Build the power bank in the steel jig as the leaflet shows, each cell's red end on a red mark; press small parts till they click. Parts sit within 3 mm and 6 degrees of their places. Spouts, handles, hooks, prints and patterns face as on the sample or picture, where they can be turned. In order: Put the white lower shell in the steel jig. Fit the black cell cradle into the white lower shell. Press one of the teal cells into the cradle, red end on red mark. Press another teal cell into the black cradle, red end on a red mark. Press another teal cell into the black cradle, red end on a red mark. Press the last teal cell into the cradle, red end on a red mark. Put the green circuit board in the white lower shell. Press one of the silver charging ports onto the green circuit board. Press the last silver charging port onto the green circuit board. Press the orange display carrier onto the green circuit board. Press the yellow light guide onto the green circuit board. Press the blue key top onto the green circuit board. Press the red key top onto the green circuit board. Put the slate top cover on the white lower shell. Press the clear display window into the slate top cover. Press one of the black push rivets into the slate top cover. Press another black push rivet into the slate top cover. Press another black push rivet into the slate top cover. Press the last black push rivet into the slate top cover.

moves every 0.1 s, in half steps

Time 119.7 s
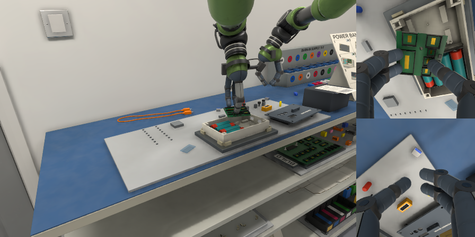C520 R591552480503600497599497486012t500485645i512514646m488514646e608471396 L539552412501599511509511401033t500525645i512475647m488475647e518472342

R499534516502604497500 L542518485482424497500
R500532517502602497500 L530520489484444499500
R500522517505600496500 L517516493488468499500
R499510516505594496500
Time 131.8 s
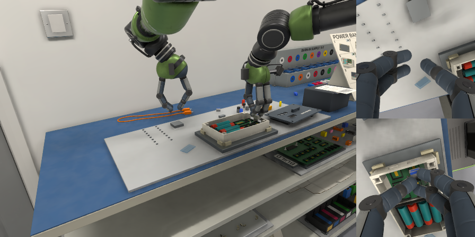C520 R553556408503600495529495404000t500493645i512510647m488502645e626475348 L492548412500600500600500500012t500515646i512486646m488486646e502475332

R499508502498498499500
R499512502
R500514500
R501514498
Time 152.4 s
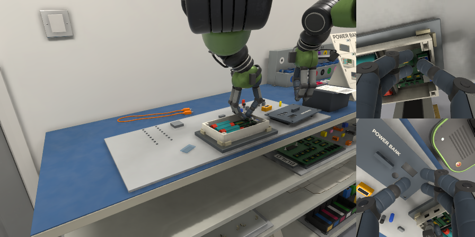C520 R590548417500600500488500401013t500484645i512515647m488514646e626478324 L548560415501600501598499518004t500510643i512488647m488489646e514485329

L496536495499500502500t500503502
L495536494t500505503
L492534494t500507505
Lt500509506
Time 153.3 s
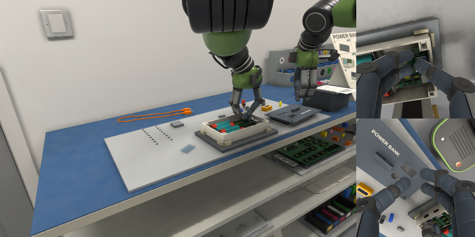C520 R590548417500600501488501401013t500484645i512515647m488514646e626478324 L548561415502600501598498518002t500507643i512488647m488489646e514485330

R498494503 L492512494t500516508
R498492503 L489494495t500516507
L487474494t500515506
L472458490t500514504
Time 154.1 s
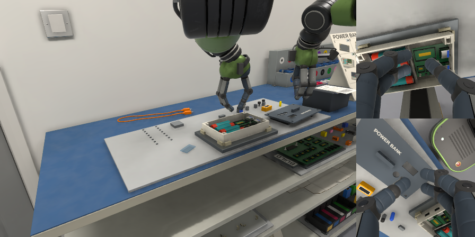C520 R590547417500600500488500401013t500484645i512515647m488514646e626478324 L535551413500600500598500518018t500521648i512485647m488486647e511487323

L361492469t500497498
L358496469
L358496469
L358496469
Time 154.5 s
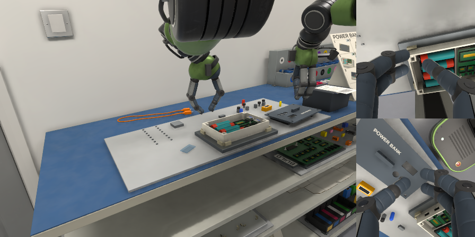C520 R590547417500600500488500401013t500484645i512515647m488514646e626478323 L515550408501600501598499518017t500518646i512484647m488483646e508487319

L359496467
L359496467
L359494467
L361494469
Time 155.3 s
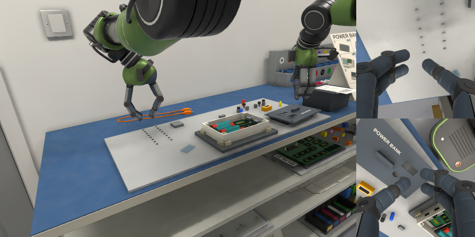C520 R590547417500600500488500401013t500484645i512515647m488514646e626478324 L469549398501600500598499518017t500518646i512484647m488483646e500486324

hold
hold
hold
hold
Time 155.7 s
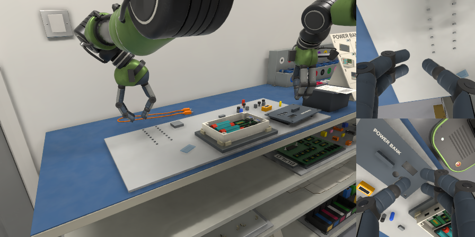C520 R590547417500600500488500401013t500484645i512515647m488514646e626478323 L465549397500600500598500518017t500518646i512484647m488483646e499486325

hold
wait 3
L503498500
hold
hold
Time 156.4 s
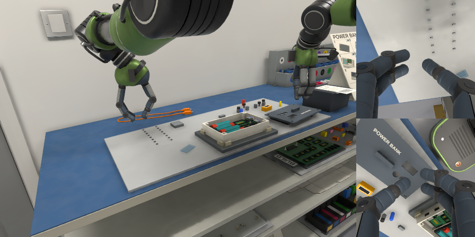C520 R590547417500600500488500401013t500484645i512515647m488514646e626478324 L465549398500600500598500518017t500518646i512484647m488483646e499486325

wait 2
R500498497
R498498496 B500498500
R495498494 B500497500
R492500494 L501500498 B500495500
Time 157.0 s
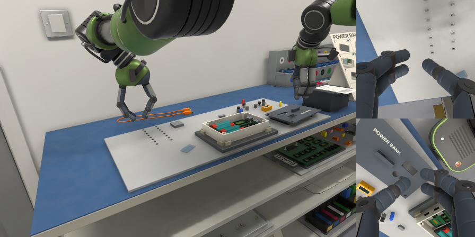C520 R590547417500600500488500401013t500484645i512515647m488514646e627478324 L466549398500600500598500518017t500518646i512484647m488483646e499486325

R490500493 B500494500
R489500492 B500492500
R485500490 B500492500
R482500487 B500491500
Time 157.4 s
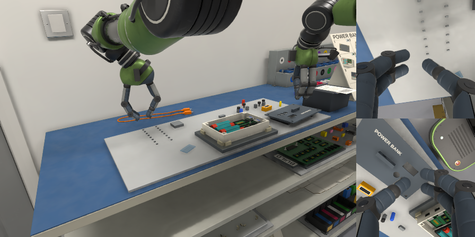C520 R590547418500600500488500401013t500484645i512515647m488514646e632478326 L469549400500600500598500518017t500518646i512484647m488483646e502486326

R479500485 L501498498 B500490500
R474498484 B500488500
R473500483 B500487500
R473500483 B500486500
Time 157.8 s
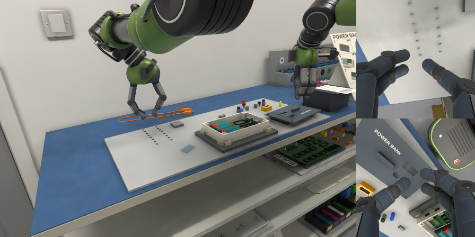C520 R590547418500600500488500401013t500484645i512515647m488514646e639479331 L473549402500600500598500518017t500518646i512484647m488483646e506486329

R471500482 B500485500
R469498481 B500485500
R466498479 B500484500
R464500478 B501484500
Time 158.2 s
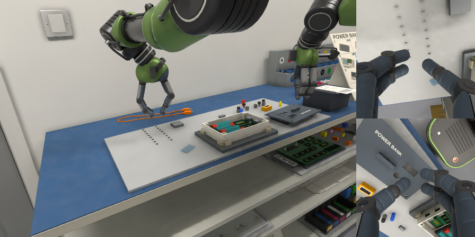C520 R591547418500600500488500401013t500484645i512515647m488514646e648479338 L479549405500600500598500518017t500518646i512484647m488483646e511486331

R463500479 B501483500
R463500479 B500483500
R461500480 B500482500
R463498476 B500482500
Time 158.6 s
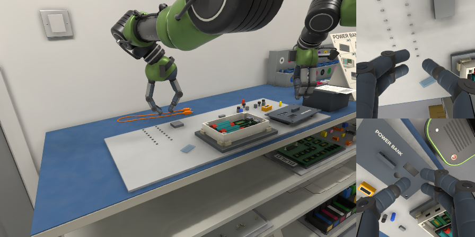C520 R591547418500600501488501401013t500484645i512515647m488514646e656480347 L485549408500600500598500518017t500518646i512484647m488483646e518486335

R463498476 B500482500
R462498478 B500482500
R460500477 B500482500
R460500477 B500482500
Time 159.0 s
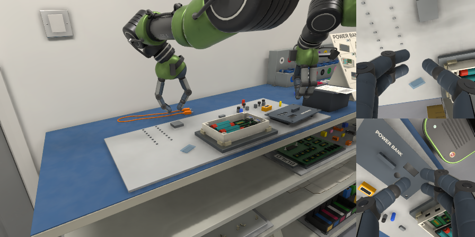C520 R591547418500600501488501401013t500484645i512515647m488514646e663481356 L492549412500600500598500518017t500518646i512484647m488483646e524486338

R462500478 B500483500
R463498479 B501483500
R464498478 B500484500
R465500480 B500484500
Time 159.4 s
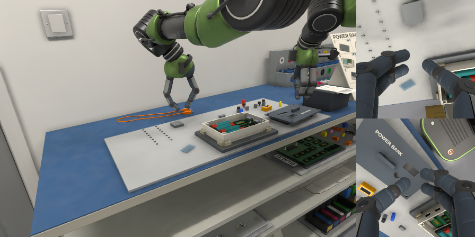C520 R591547418500600500488500401013t500484645i512515647m488514646e667483365 L498549415500600500598500518017t500518646i512484647m488483646e530486342

R468500480 B500485500
R469500481 B500485500
R471498482 B500487500
R471498482 B500488500
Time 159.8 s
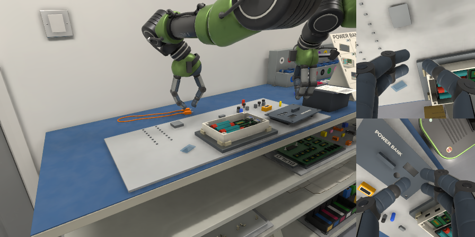C520 R591547418500600501488501401013t500484645i512515647m488514646e670484371 L503549417500600500598500518017t500518646i512484647m488483646e536486344

R474498484 B500489500
R476500486 B500489500
R479500488 B500490500
R482500487 B500492500
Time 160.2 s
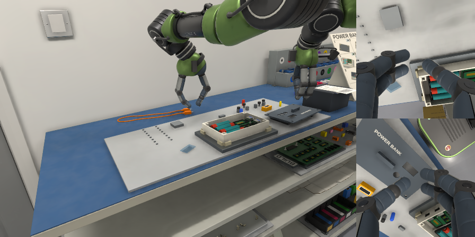C520 R591547418500600500488500401013t500484645i512515647m488514646e671485375 L506549419500600500598500518017t500518646i512484647m488483646e540486346

R485498490 B500493500
R487498491 B501495500
R490498493 B500496500
R492500494 B500497500
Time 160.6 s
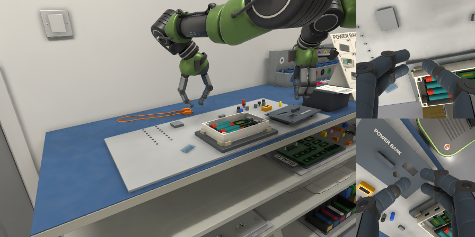C520 R590547418500600500488500401013t500484645i512515647m488514646e671485377 L508549420500600500598500518017t500518646i512484647m488483646e542486347

hold
hold
hold
hold
R496502512500492500500
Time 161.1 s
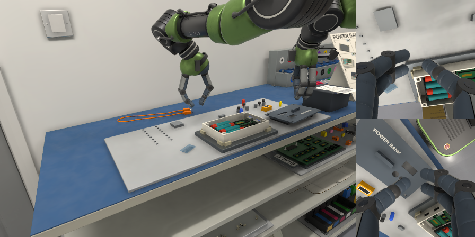C520 R590547417500600500488500401013t500484645i512515647m488514646e671485378 L509549421500600500598500518017t500518646i512484647m488483646e542486348

R492504529500482500500
R485508560500464500500
R476514586498450499500
R469518610498436499500
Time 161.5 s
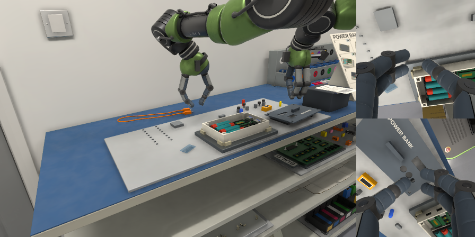C520 R588549425500600499504499400013t500484645i512515647m488514646e668486376 L509549421500600500598500518017t500518646i512484647m488483646e542486348

R464522621498428499500
R464532624500428500500
R467542616502432501500
R476546593500448503500
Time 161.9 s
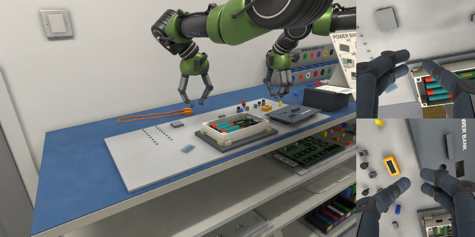C520 R582554444502600498543497410013t500484645i512515647m488514646e657487379 L509549421500600500598500518017t500518646i512484647m488483646e542486348

R484540565500464503500
R493526534502480501500
hold
hold
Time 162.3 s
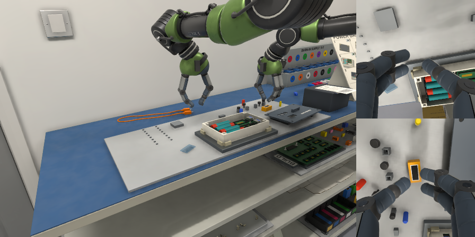C520 R580559453502600498557498418013t500484645i512515647m488514646e652488382 L509549421500600500598500518017t500518646i512484647m488483646e542486347

hold
hold
hold
R500510500499500502500
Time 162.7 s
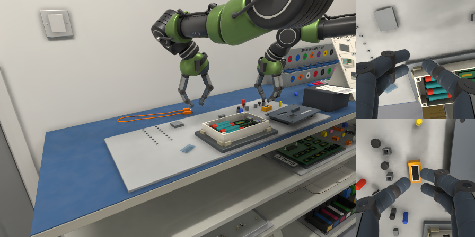C520 R580559453502600499557498418013t500484645i512515647m488514646e652488382 L509549420500600500598500518017t500518646i512484647m488483646e542486348

R500520500
R500530500
R501532498
R501524498
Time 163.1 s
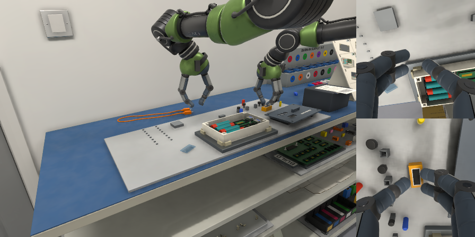C520 R579564453501600498557498418013t500484645i512515647m488514646e651488383 L509549421500600500598500518017t500518646i512484647m488483646e542486348

hold
R501504498
Rt500504500i500496500m500496500
Rt500505500i500495500
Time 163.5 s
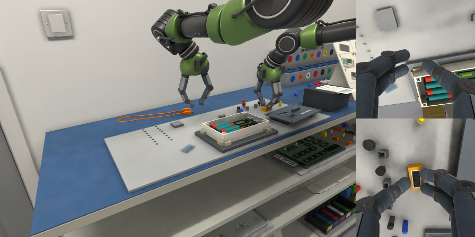C520 R579565453501600498557498418010t500486645i512513647m488513646e651488383 L509549421500600500598500518017t500518646i512484647m488483646e542486348

Ri500495500m500495500
Rt500505500i500495500m500495500
Rt500505500i500495500m500499500
Rt500501500i500499500m500499500
